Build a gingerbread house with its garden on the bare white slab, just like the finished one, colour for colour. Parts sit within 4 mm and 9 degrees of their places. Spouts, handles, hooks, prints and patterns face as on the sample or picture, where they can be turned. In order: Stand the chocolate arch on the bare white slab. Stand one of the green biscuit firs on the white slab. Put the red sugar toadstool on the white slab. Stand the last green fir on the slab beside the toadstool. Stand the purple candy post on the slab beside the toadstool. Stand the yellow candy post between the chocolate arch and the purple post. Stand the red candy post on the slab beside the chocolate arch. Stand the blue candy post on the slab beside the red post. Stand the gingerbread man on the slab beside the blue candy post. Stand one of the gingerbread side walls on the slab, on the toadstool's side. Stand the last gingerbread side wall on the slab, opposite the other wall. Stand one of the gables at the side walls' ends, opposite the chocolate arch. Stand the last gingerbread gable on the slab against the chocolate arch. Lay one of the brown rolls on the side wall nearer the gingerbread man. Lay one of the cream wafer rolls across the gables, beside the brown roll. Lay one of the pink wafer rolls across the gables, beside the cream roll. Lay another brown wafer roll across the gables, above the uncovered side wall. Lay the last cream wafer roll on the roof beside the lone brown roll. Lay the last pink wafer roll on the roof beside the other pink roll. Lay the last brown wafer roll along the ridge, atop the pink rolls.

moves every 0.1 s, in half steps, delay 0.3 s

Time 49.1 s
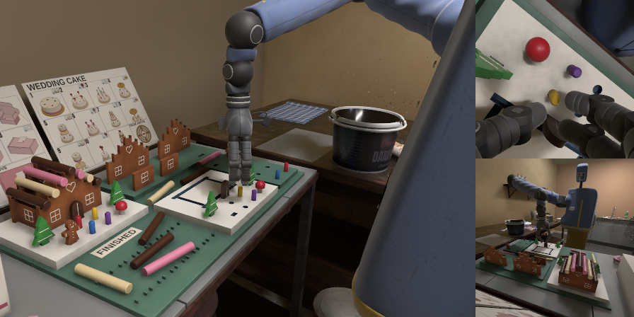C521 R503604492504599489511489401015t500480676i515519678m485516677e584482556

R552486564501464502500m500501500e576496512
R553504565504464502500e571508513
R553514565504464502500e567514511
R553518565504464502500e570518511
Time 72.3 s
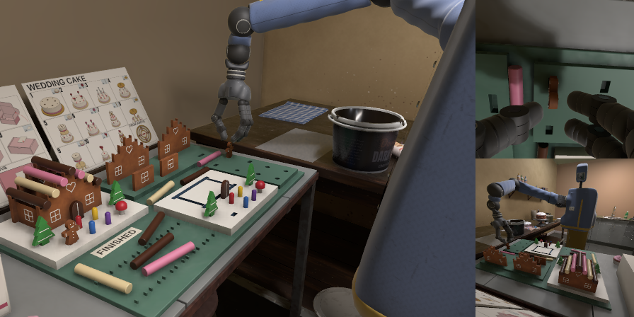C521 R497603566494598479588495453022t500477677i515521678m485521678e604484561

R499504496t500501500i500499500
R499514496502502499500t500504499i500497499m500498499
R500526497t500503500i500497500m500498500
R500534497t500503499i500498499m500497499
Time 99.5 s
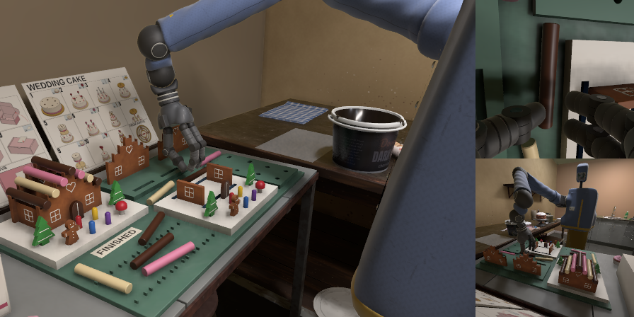C521 R467611522530594482580465452018t500479676i515519678m485520678e541479535

R502520499
R500524497
R500524497t500503500i500497500m500497500
R500516497t500504500i500496500
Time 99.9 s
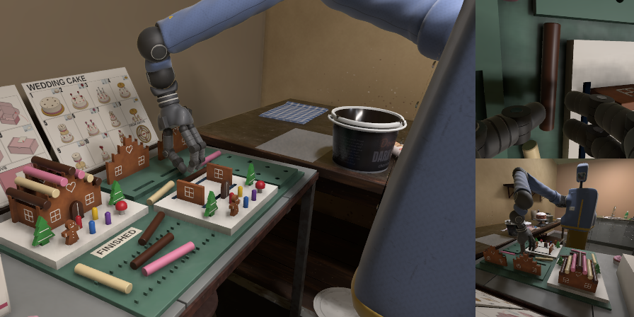C521 R467613522530594482580465451018t500479676i515519678m485520678e540480535

R500506497t500504500m500496500
R500498497t500499500i500501500m500501500
Rt500502500i500499500m500499500
hold
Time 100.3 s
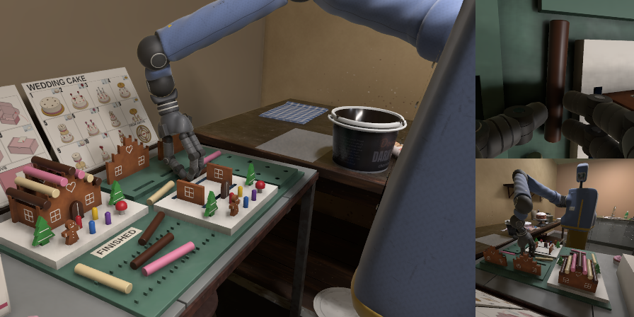C521 R467618522530594482579465451012t500483676i515516678m485517678e539484536

Rt500503499
Ri500498500m500498500
R498498491t500502499i500497499
R494498487
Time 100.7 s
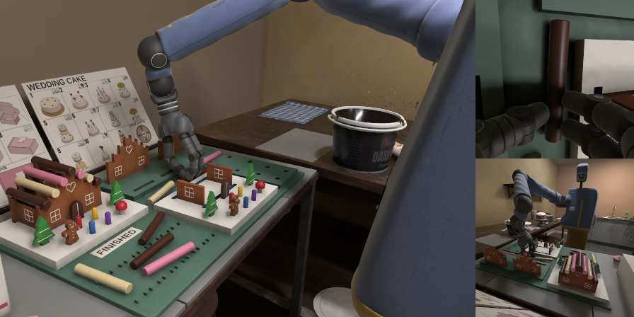C521 R467618522530594482580465451011t500483676i515517678m485517678e539484536

R491496484
R490496482
R492498481
R493498482i500499500
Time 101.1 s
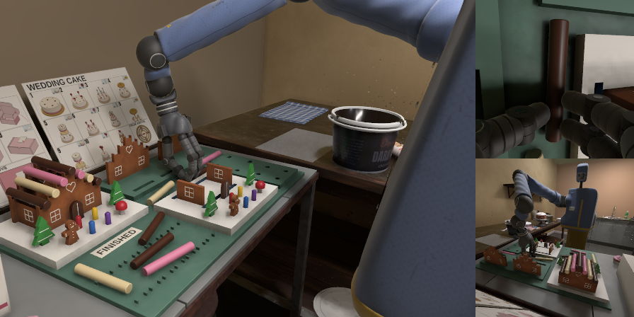C521 R466618521530594482580465451010t500484676i515516678m485516678e539484535

R493498485
R493498485
hold
hold
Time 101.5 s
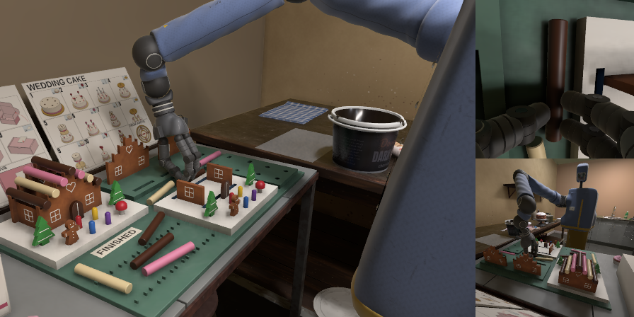C521 R464618517530594482580465451009t500484676i515515678m485516678e537484534

hold
R500496497t500501500
Rt500499500i500499500m500499500
R500496497t500498500i500502500m500502500
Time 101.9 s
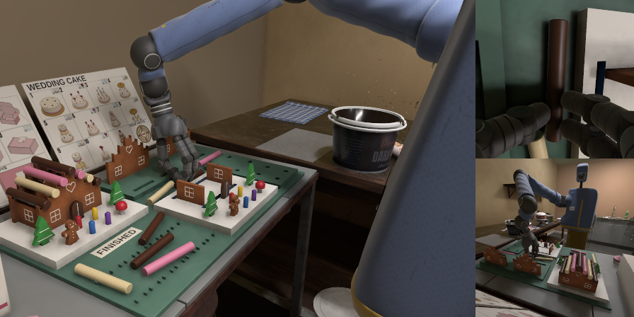C521 R463618516530594482580465451009t500484676i515515678m485516678e536484533

R500494497t500497500i500503500m500504500
R500486497i500504500
R500476497t500497500
R500460497501500502500e503476495
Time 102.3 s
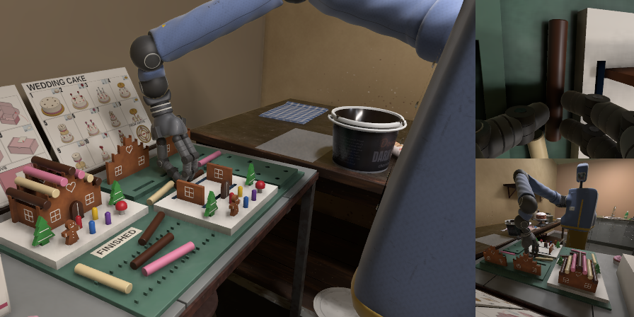C521 R463617516530594482580465451011t500483676i515516678m485516678e536484533

R500444497504500505500e514464498
R493422498506498510500e524452501
R484406500508498512500t500498500i500502500m500502500e526444496
R469404503508498512500e514446486
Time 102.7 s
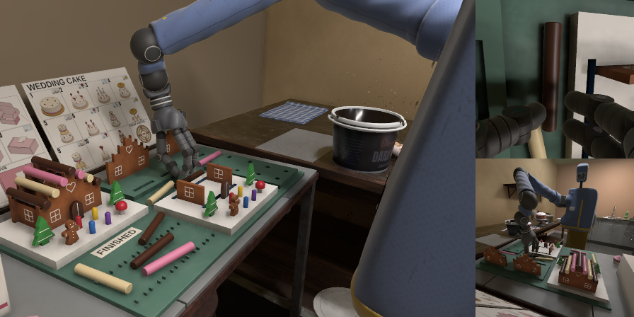C521 R463609516529594483580467450017t500479676i515519678m485520678e539478533

R450412506506496513500
R430430510506496513500i500501500
R415450514509498513500
R405470518509498513500
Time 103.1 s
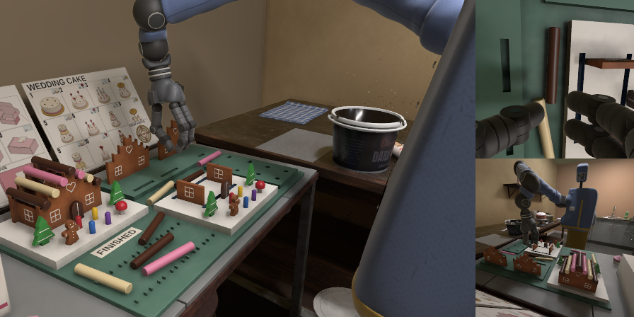C521 R456590517519598489584478451021t500478676i515521678m485521678e543466531

R402484518507498515500
R412498514507498515500
R425506511508498512500
R453514506505498509500e465520480
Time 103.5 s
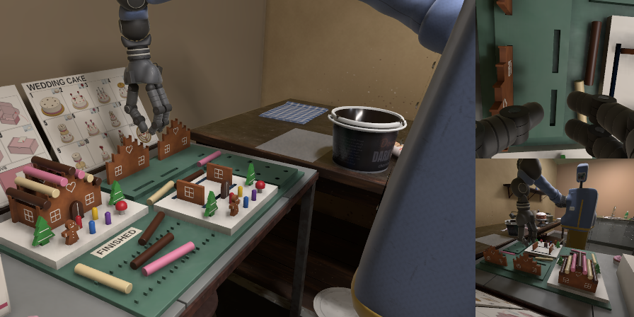C521 R438583521511599494586487451021t500478676i515521678m485522678e537464525

R483520501
R500514500
hold
hold
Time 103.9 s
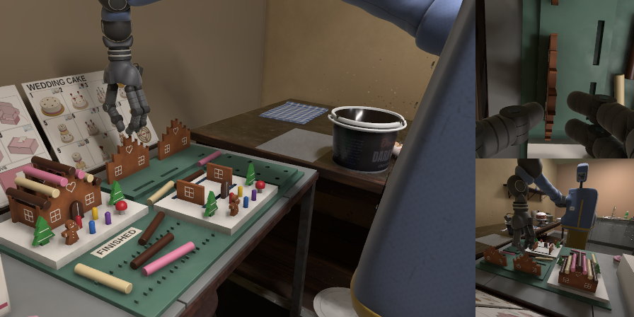C521 R424585524505600497588495452021t500478676i515521678m485522678e528467519

R502508496t500502500i500498500m500497500
R502520496503502500500i500498499m500498499
R500538497i500498500m500498500
R500546497502502499500t500503499i500497499m500497499
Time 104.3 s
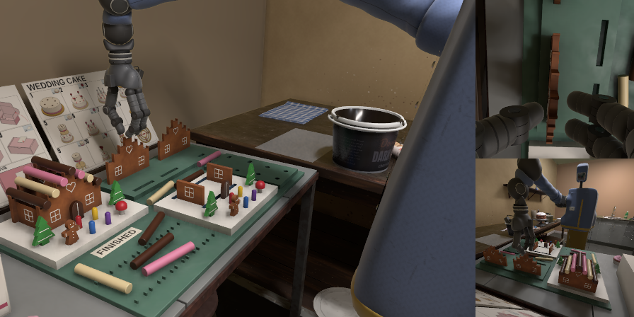C521 R424587524504600497588496452021t500478676i515521678m485521678e528468520

R502540496t500500501i500499501m500499501
R502526496t500503500i500498500m500498500
R500510497t500501501
R500502497t500504500i500495500m500495500
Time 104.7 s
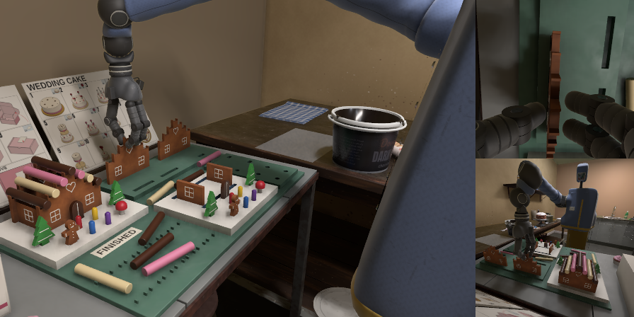C521 R425596524504600498587495451016t500480676i515519677m485519677e527472521

R500500497t500504500
Rt500505500i500496500
Rt500504500i500495500m500495500
Rt500501500i500499500m500499500
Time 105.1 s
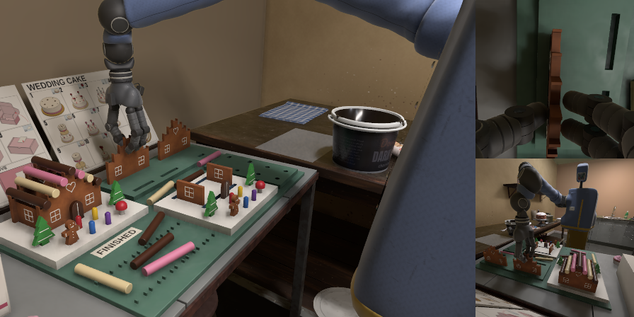C521 R425598524504600499587496451011t500483676i515516678m485516678e526475521

R500496497t500505497i500496498m500496498
R500492497t500510495i500492496m500492496
R500484497t500513494i500490496m500490496
R502470499
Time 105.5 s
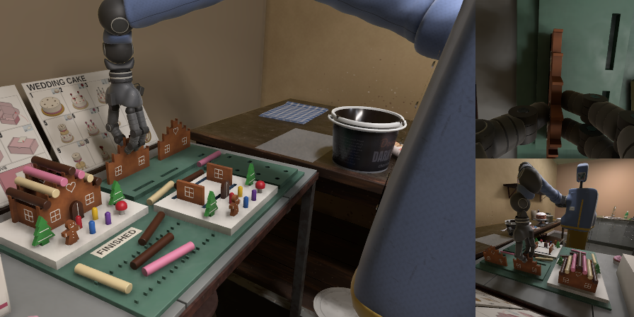C521 R424598524504600499587496451007t500485677i515514678m485514678e526475521

R506460495
R527454485
R553454473
R577456464e560462533
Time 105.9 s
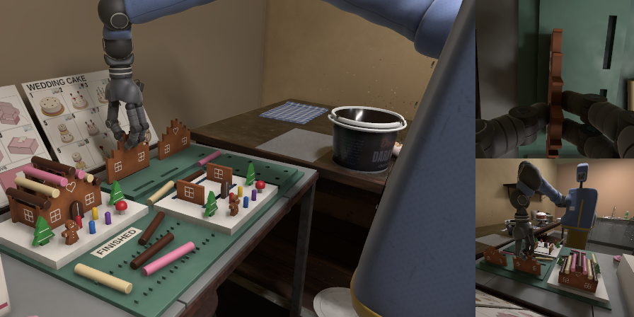C521 R425595524504600499587496451005t500486676i515513678m485513678e527473521

R589460456e569462535
R593464455e571468537
R595468454499498498500e569474535
R595470454e570476533
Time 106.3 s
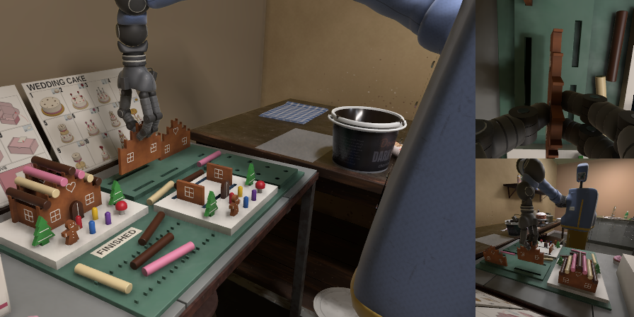C521 R437586518503600499587497451004t500486676i515513678m485513678e537465526

R595472451e567482530
R587478455e559488526
R577488461e551494523
R547506475e527506516
